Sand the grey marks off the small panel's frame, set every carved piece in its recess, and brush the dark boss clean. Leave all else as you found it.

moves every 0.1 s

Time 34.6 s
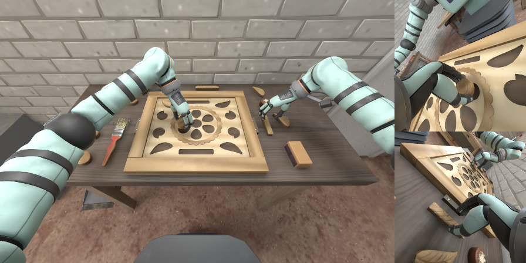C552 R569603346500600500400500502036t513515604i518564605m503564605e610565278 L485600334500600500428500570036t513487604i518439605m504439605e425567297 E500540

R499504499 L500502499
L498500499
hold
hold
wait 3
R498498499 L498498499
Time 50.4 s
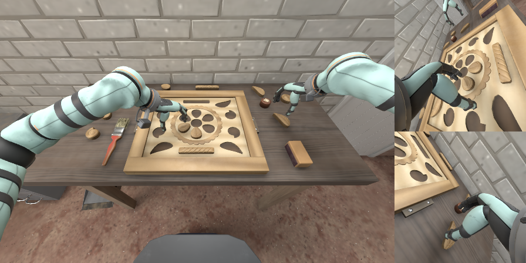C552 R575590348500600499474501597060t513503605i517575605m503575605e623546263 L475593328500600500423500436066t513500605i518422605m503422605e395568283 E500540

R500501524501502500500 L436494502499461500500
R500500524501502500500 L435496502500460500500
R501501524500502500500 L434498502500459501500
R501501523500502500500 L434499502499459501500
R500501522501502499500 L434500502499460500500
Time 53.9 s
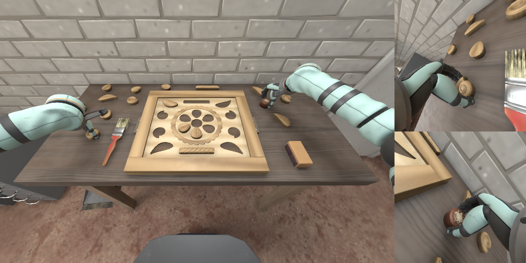C552 R576609375500600500482500598042t513511605i517566605m503564605e606562283 L397610331500600500576500435047t513492605i518432605m503433605e371555255 E500540

Rt500504500i500495500m500495500 Lt500501500i500499500m500505500
Rt500499500i501500500m500495500 Li500499500m500505500
Rt500503500i500498500m500499500 Lt500496500i500503500m501500500
Rt500509499i500495499m500499499 Lt500489499i500507499m500501499
Rt500514498i500492499m501498499 Lt501484499i500510499m500502499
R500497499t500510499i500494499 L500497499m500504499
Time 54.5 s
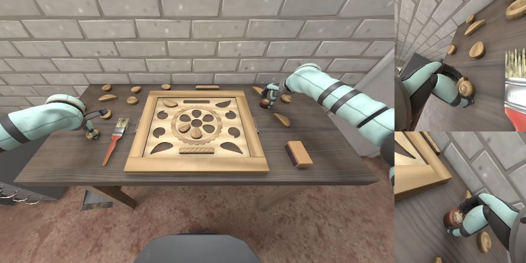C552 R576609375500600500482500598039t513512605i518564605m503562605e606562283 L397610331500600500576500435044t512491604i518434605m503435605e371555255 E500540

R500494499t500511499i500493499m500495499 L500494499t501485498i500510499m500506499
R500489498i499492499 L501488499
R500483498 L503481499
R500478497t501512498 L508476502500501501500
R500475494e503486500 L517473505500503501500
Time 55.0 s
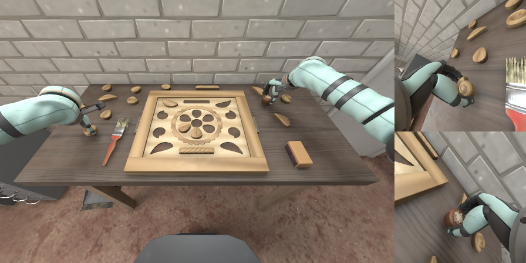C552 R576602375500600500482500598038t513512605i518563606m503561605e607559283 L399603331500600500576500435044t513491604i518434605m503436605e371552256 E500540

R500476491t501513498 L529474509500504500500
R500480487i500492498 L541478513500506500500
R500485485 L550484516500507500500
R500490483499500500500t501514498i500491498 L556489519501508500500
R500494481 L560494520501509499500
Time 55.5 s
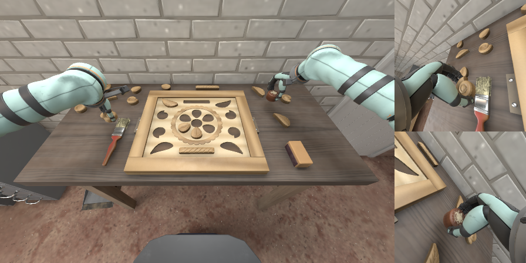C552 R576593368500600500482500598038t513512605i518563605m503561605e612553278 L422593340500600500567500426044t513491604i518434605m503436605e382554272 E500540

R500497480t501515498m501495499 L561498520500509499500
R500498480 L558501519500509500500
R499498481 L554505517501508500500
R499498483 L547507514501507500500
R499498486 L537509512501506499500e532515515
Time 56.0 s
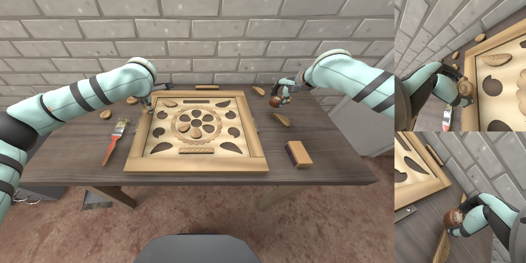C552 R576593358500600500482500598038t513512605i518563605m504562606e618550271 L453595351499600500555500416044t513491604i518434605m503436605e403558290 E500540

R499498489 L525509508501504499500e523515509
R499498493 L514509504501503499500
L506507501
L501504500
L499502499500500500500
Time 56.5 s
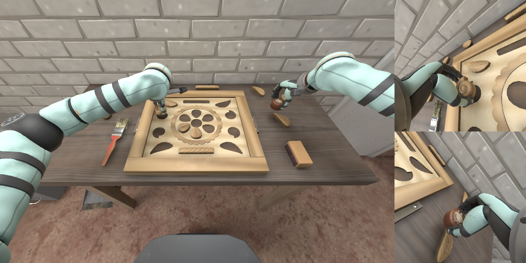C552 R576593355500600500482500598038t513512605i518563605m504562606e620549269 L461599354500600500551500414044t513491604i518434605m503436605e410563292 E500540

hold
hold
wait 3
R498498499
L498498499
Lt502485499i499510499
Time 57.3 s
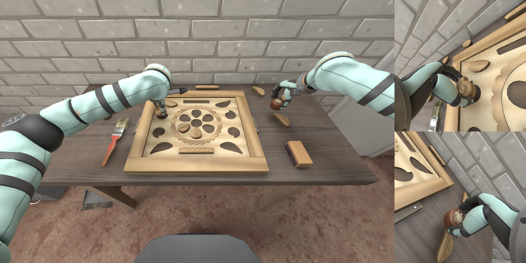C552 R575593355500600500482500598038t513512605i518563605m504562606e619550269 L461600354500600500551500414044t513491604i518434605m503436605e410563292 E500540

hold
hold
Rt502515497m500495498 L500503498500498500500
L500506498500497500500
L500507498500498500500
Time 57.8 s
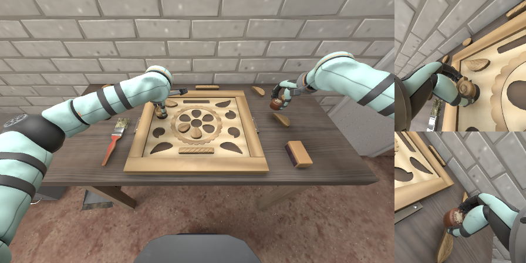C552 R575593355500600500482500598038t514512604i518563605m503561605e619550269 L461601354500600500553500415044t513491605i518434606m503436605e410564292 E500540

L500508498500498500500
L499506499
L499504499
L499502499
L499501499
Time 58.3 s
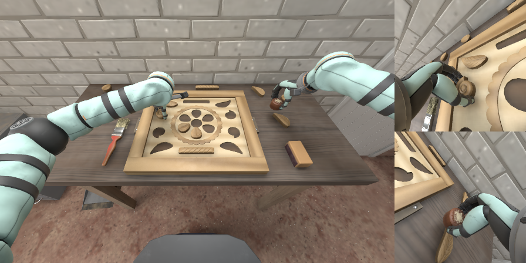C552 R575593355500600500482500598037t514512604i518563605m503561605e619550269 L461605354500600500554500416044t514491605i518434606m503436605e411566292 E500540

hold
hold
R494498498500499500500 Lt500488499i500507499m501503499
R488498497 L499498498t500496500i500503500m500501500
R480498496500498500500 L499497498t500501500i500499500m500499500
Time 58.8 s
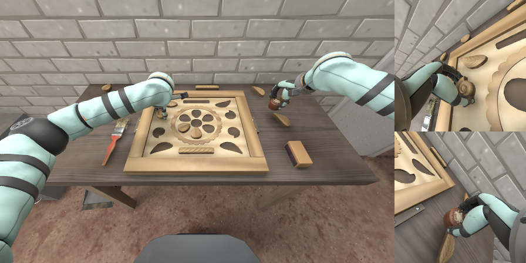C552 R573593355500600500481500598037t514512604i518563605m503561605e619550270 L461606354500600500554500416044t513491605i518434606m503435605e411566292 E500540

R471498495500496499500 Lt500501500i500499500m500499500
R463498493500495500500 L500495499t500502500i500498500m500498500
R457498492500494500500 L499493499t500502500i500498500m500498500
R453498492500494500500 L496488499500499500500t500505500i500493500m500493500
R451498492500494500500 L492484499500497500500t500504500m500492500
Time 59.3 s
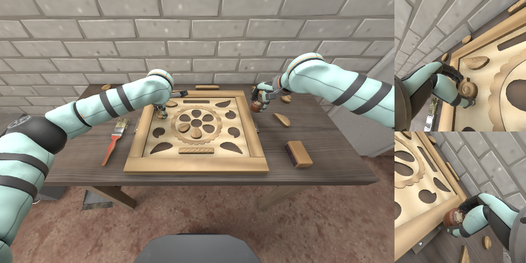C552 R552593352500600499472501596037t514512604i518563605m503561605e613552278 L460603354500600500555500416052t513495605i518430606m503432605e410564292 E500540

R451498492500494500500 L482481499500493500500t500501500
R451498491500494501500 L470480499500489499500t499499500
R451498491500494501500 L455482500500484499500
R451499491501493500500t500515498 L443486501500479500500
R451499492501493500500 L435492501500476501500
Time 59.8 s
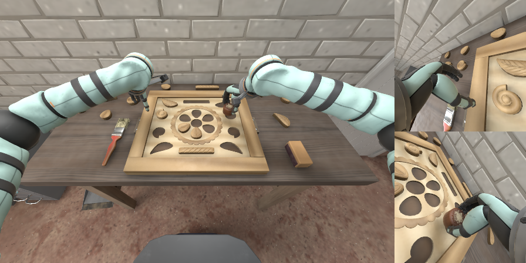C552 R525593347500600500460500592037t514512604i518563605m503561605e599554289 L440594354501600500574499433058t513496605i518425606m503426605e401557289 E500540

R452501492500494500500 L431498500500475501500
R455503492500494500500 L434504500500476500500
R459504492500495501500 L440509500500478500500
R467506493500496501500 L451513500500481501500
R475506495500496500500 L463514500500485501500
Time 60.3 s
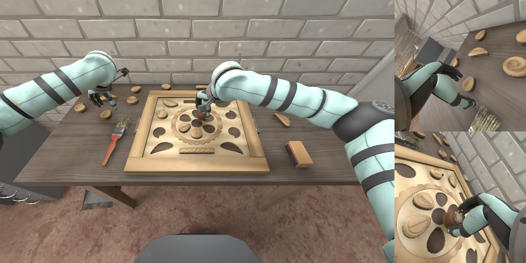C552 R502595343500600500451501587038t513512604i518563605m503561605e583557297 L406598354501600500596499471058t513496605i518425606m503426605e392555282 E500540

R484506497 L478513500500491501500
R492506497501499501500 L488512499500495501500
R498504498 L496508498
L500504498
R501499499
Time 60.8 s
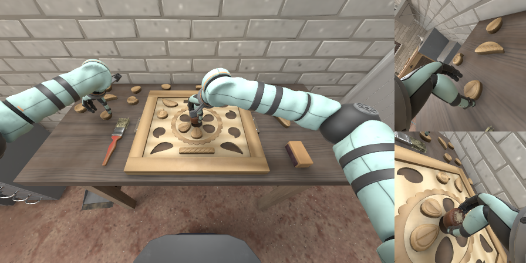C552 R497599343500600500449500586038t513512604i518563605m503561605e579559298 L399604354500600500598500481058t513496605i518425606m503426605e391557281 E500540

R501499499
L502498499
hold
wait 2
R502499499 L502497499
R503499499
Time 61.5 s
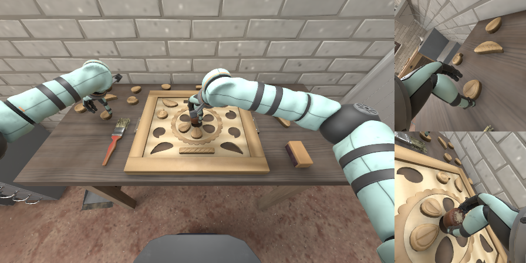C552 R497599343500600500449500586038t513512604i518563605m503561605e580559298 L399604355500600500598500480058t513496605i518425606m503426605e391558281 E500540

R502498498
hold
hold
R501503499 L501503498501498500500m500502500
R502507499 L501507498501495500500t500497500i500503500m500505500
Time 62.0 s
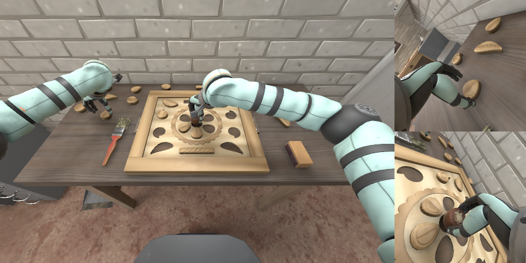C552 R497600343500600500449500586038t513512604i518563605m503561605e580560297 L399605355500600500598500482058t513496605i518425606m503426605e391558281 E500540

R502508499 L501508498500496500500
R502508499 L501508498500497500500t500497500m500505500
R502507499 L501506499t500497500i500503500m500505500
R501505498 L501502499t500497500i500503500m500505500
R501503499 Lt500497500i500504500m500505500
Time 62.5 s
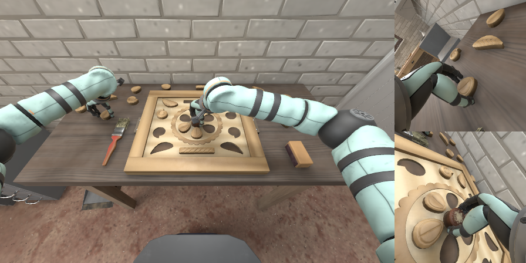C552 R498604342500600500449500586038t513512604i518563605m503561605e580563297 L399610354500600500599500487048t513492605i518430606m503434605e393560282 E500540

R501501499 Lt500497500i500504500m500505500
Lt500496500i500504500m500505500
L501499499i500505500m500505500
Lt500496500i500505500m500505500
Lt500501500i500506500m500500499
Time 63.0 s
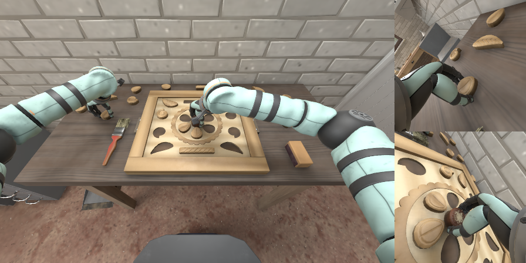C552 R498605343500600500449500586037t513512604i518563605m503561605e580563297 L399610355500600500599500487038t513488605i518436606m503440606e393560282 E500540

Rt500511499i500493499m500496499 Li500506500
Rt500504500i500498500m500499500 Lt500497499i500503499m500502499
R501499499t500499500i500501500m500501500 L501497499t500490499i500504499m500504500
Rt500499500i500501500m500502500 L501495499t501489499
R501497499t500498500i500502500m500502500 L501491499t501491499
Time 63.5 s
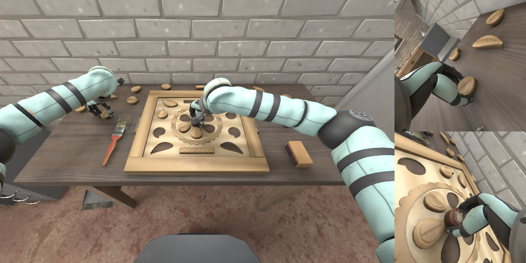C552 R498605343500600500449500586041t513510604i518565605m503563605e580563297 L399609354500600500599500487036t513488605i518439606m503441605e393560282 E500540

R501495499t500498500i500502500m500503500 L502484498500501500500t501491499i499505499m500504499
R501493499t500495500i500506500m500507500 L505478498500503500500t501490499i499507499
R503489498t500496500m500508500 L511474498500507500500t500490499
R507484496t500498500 L519472497500511500500
R515481494500501500500 L529475497500518500500m501504499
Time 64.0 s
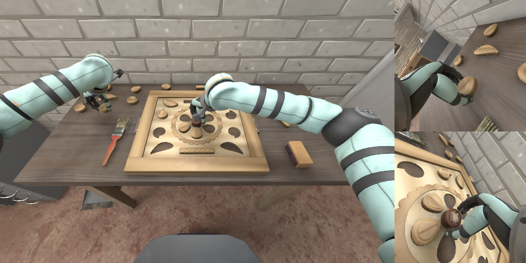C552 R499600342500600500449500586052t513506605i518570605m503571605e582561297 L404598354500600500597500476036t513488605i517439606m503441605e391554282 E500540

R525479492500502500500i499501500 L538480496500524500500e502502501
R537480488500503500500t499501500 L544486496500528500500
R547482485499503500500 L548491496500531500500t500487498i500508498m500505498
R554486483499503500500 L550495495500532500500t500486498
R559490482499504500500 L550497495500532500500t501485498i500509498
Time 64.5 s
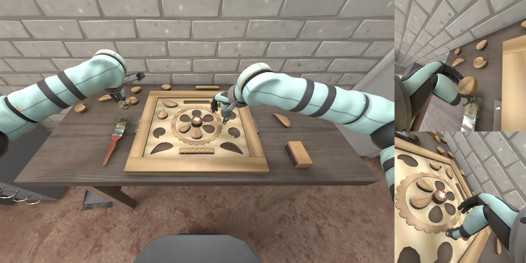C552 R521591336500600500454499589052t513507604i517571605m503572605e601554288 L428592353500600500570500429035t513488605i518439605m503441605e392557283 E500540

R560493481499505499500 L550499496500532499500
R559494481500504499500 L549499496500532499500
R559494481500504500500 L549498496500532499500
R559494481499504500500 L549499496500532500500
R555494482499504499500 L549500496500532500500
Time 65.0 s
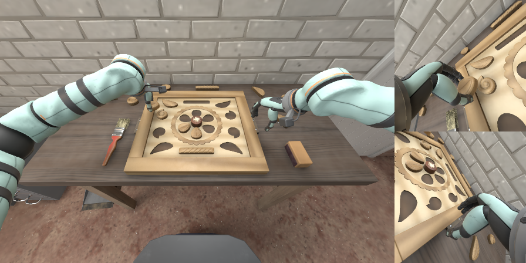C552 R553588326499600500461499592052t512507605i517571605m503572605e624544262 L456592352499600500515500401035t513488605i518439605m503441605e398563287 E500540

R550495484499504499500 L548502496500532499500
R541496487499503500500 L545504496500531499500
R531496490500502500500 L541507497500528499500
R520497494500502499500 L534508498500522499500
R510498496 L525509498500517499500
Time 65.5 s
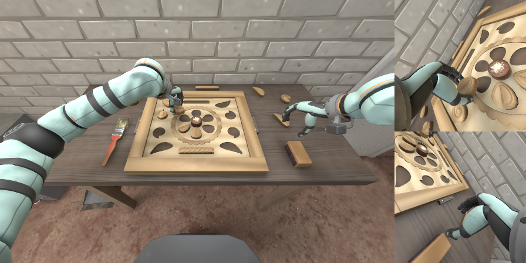C552 R574587321500600500466500594052t512507605i517571605m503572605e629533243 L480596351499600500462500408035t513488605i518439605m503441605e409568291 E500540

R504498498 L516509498500511499500t501487498i499507499
L509508498500506499500t501489499i499506499m501504499
L502506499500503500500t500490499
L500503499
Li500506499
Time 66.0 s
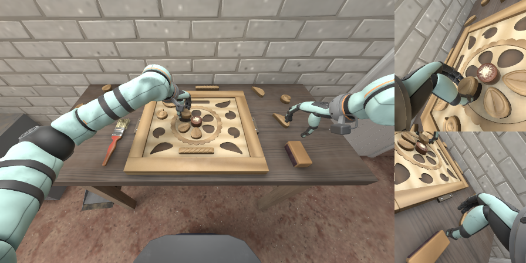C552 R575587320500600500466500594052t512507605i517571605m503572605e630532242 L485600350500600500451500413035t513488605i518439606m504441605e412571291 E500540

hold
hold
hold
hold
R498499498 L497499499
R497499499
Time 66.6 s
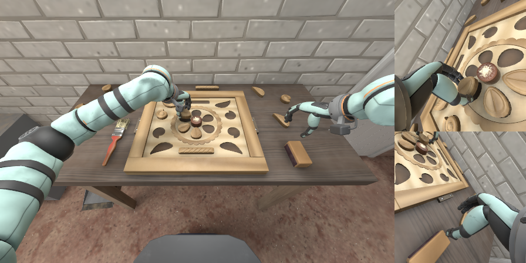C552 R575587320500600500466500594052t512507605i517571605m503572605e629532242 L484600350500600500451500413035t513488605i518439606m504441605e411572291 E500540

R498498499
hold
hold
L498502499
L498506499
L498507499
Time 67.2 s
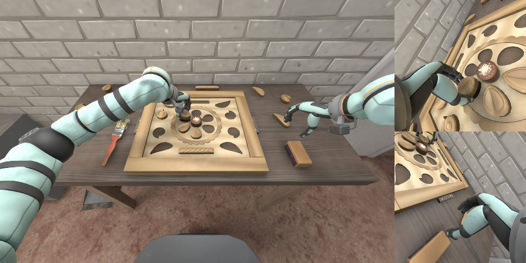C552 R575587320500600500466500594052t512507605i517571605m503572605e629532242 L484602350500600500451500413035t513488605i518439606m504441605e411572291 E500540

L498507499500499500500
L499507499
L499505499
L499502499
L499501499
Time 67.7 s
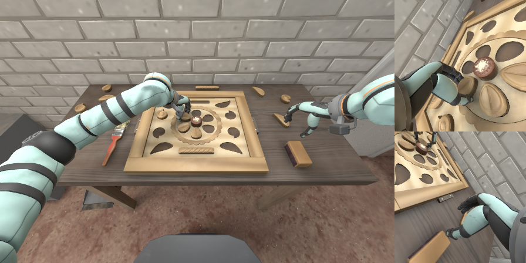C552 R575587320500600500466500594052t512507605i517571605m503572605e629532242 L484605350500600500452500412035t513488605i518439606m504441605e411574290 E500540

Lt501488498m500505498
Lt502487498i499508498m500506498
Lt502488498i499507498m500505498
Lt501490499i500506499
Li500506499
